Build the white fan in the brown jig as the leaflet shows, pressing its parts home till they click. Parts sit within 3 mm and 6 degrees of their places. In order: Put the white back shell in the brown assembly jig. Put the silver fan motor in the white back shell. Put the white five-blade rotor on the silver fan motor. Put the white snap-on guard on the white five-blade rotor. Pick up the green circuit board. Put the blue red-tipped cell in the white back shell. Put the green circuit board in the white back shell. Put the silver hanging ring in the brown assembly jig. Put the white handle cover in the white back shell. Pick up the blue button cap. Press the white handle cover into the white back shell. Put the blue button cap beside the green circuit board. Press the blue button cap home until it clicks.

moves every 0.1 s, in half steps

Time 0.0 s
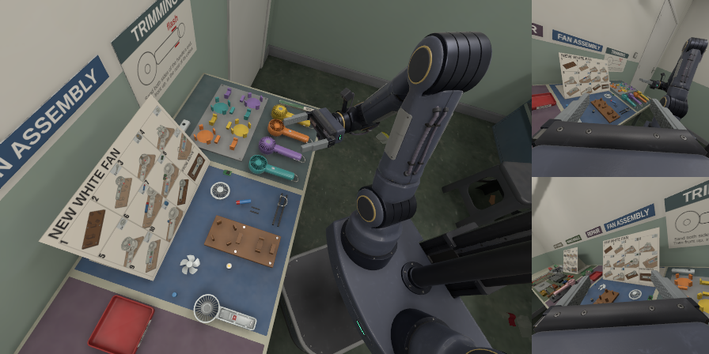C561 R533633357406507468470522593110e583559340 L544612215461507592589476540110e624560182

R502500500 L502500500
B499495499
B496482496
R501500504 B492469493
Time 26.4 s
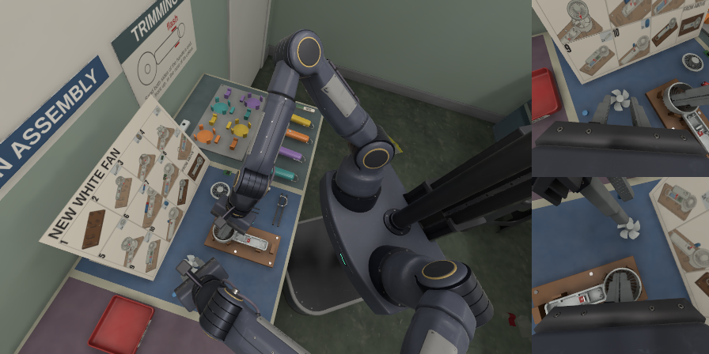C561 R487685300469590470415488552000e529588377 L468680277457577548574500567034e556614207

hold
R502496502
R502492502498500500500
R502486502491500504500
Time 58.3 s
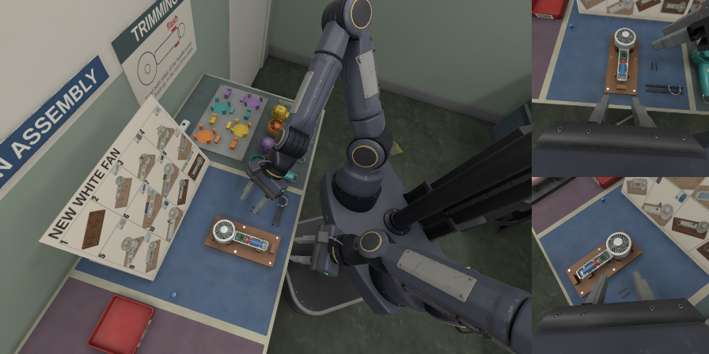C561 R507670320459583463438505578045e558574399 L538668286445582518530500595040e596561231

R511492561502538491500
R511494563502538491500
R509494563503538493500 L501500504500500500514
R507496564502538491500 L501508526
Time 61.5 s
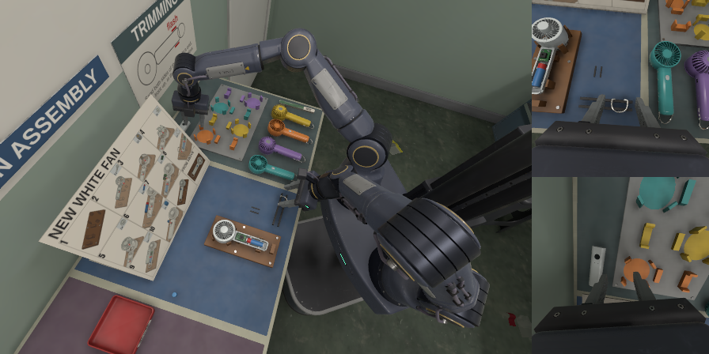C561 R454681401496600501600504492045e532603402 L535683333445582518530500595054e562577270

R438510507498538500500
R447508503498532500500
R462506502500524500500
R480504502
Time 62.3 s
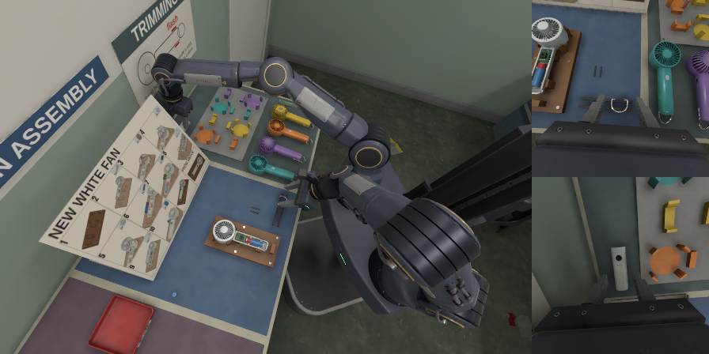C561 R441684402497600501594503466045e521617393 L535683333445582518530500595054e562577270

R502518498 L498520500
R500538498 L495540503
R498548500 L495546503
R500540500 L496538501
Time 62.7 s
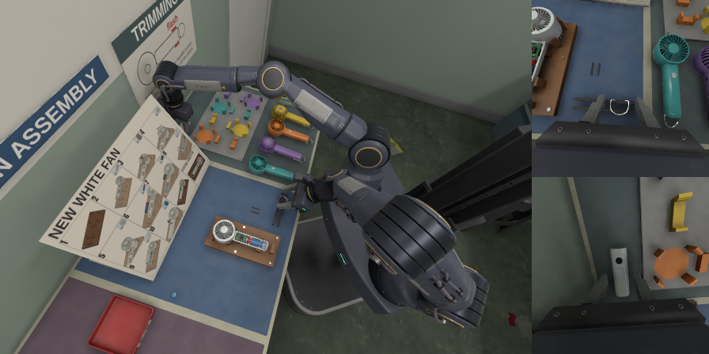C561 R441691402497600501594503467045e520620393 L534690333445582517530500595054e558582273

R502522500 L500520500
L502506498
hold
R504496497500498500479 L502502500500500500479
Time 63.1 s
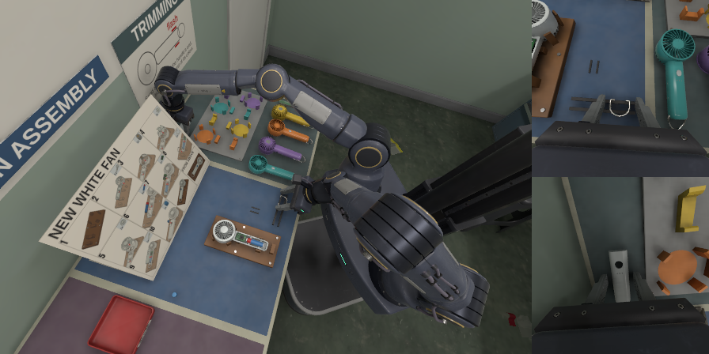C561 R441694402497600501594504467045e520622394 L534692333445582517530500595054e556584275

hold
hold
hold
hold
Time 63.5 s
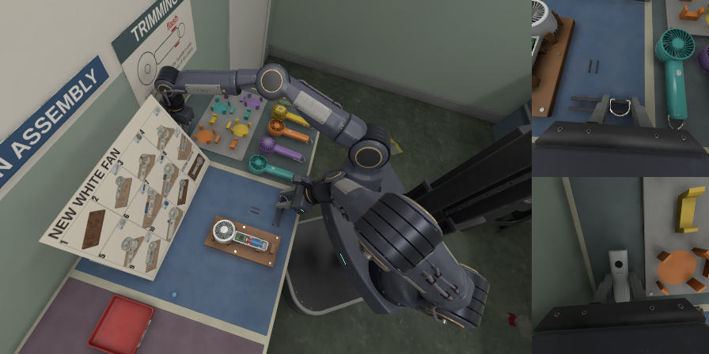C561 R441694402497600501594503467029e520622394 L534692334445582517530500595038e557584275

hold
R502494498 L500498498
R504474497 L499478494
R511450496 L497454484
R532432489 L490440461
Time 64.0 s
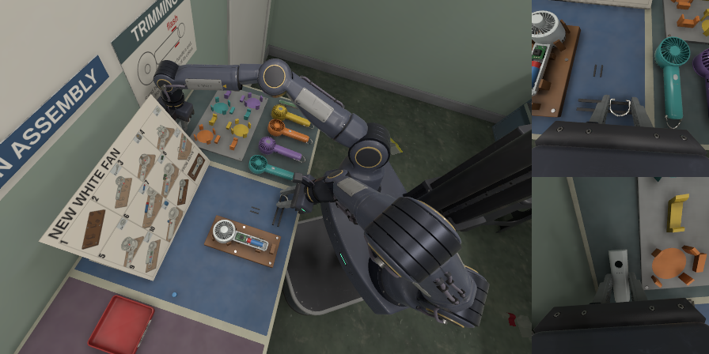C561 R442687401497600501594503467029e521618394 L533686331445582517530500595038e559580271

R556430482500498500500 L481442439
R574436474500488500500 L477452421
R589448465500478500500 L473462412
R592460460500470500500 L473474410
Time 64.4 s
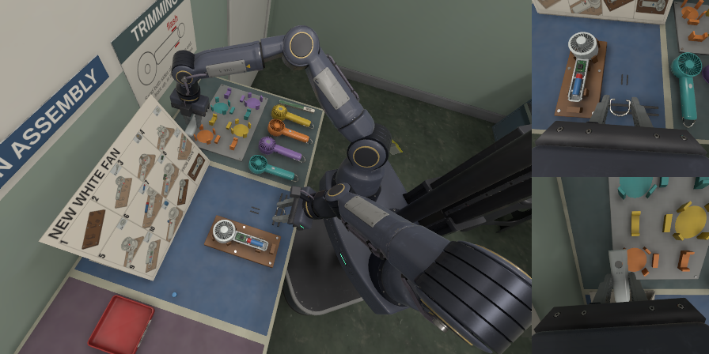C561 R459675396496600501598504478029e535599402 L527677314445582517530500595038e567572254

R588468459500464498500 L471484408
R581474457500462498500 L471498410500500500500
R582474452500462498500 L474510414
R577476449498464500500 L483524440
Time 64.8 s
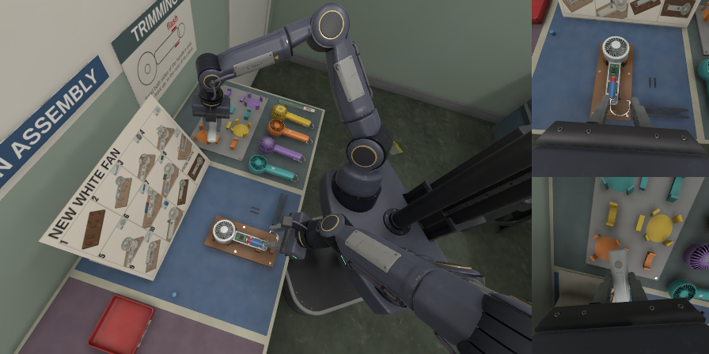C561 R476670386496600500600504506029e549585404 L521677295445582518530500595038e573569239

R576478445498462500500e551462500 L490534463
R571482440500462498500 L497526486
R570482432500462498500 L499514496
R561482428500464500500 L502506500
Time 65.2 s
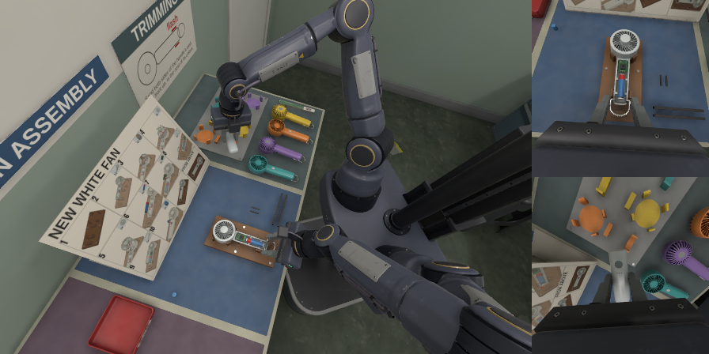C561 R491666373496600499594504534029e559577402 L520682293445582517530500595038e570573236

R555482423500462500500 L502504500
R544486417500462498500 L502502498
R535488411500464498500 L502502498
R522490408500464500500
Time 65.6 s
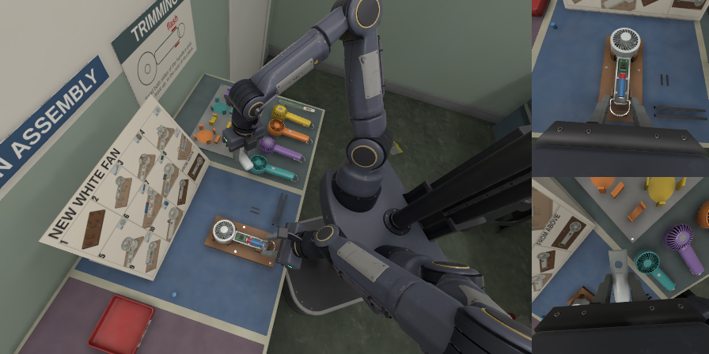C561 R500663355497600499581503558029e561573398 L521683293445582517530500595038e569574236

R509490408500462500500e455518491
R494494405498462500500
R483498408498464500500
R473500412500464500500 L502500500
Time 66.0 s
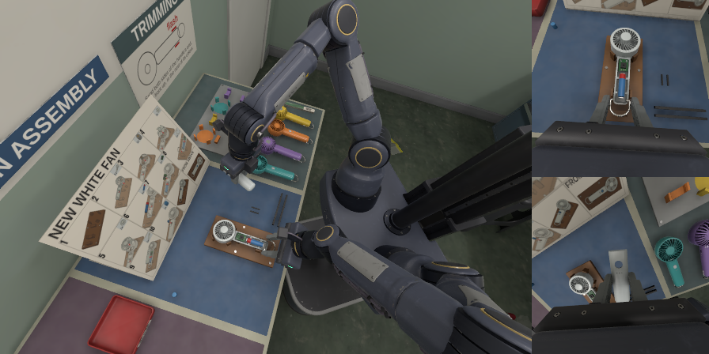C561 R498662335498600497561503579029e549578394 L521683293445582517530500595038e568574236

R466504413500462500500
R459512419500464500500
R458520427498466502500
R470526443498470502500
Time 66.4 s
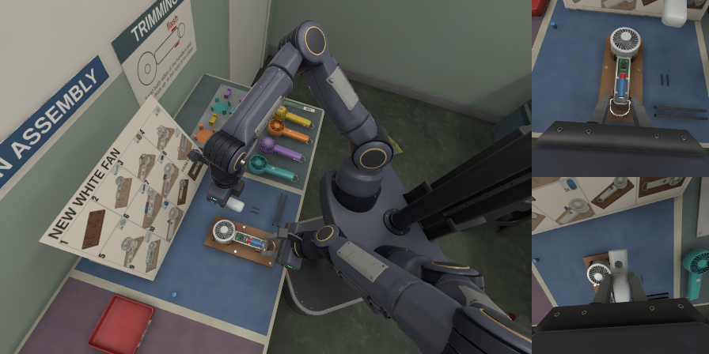C561 R489666318499600497538503592029e532588385 L521683292445582517530500595038e568574236

R481528459500478502500
R492518481500488500500
R499506494
hold
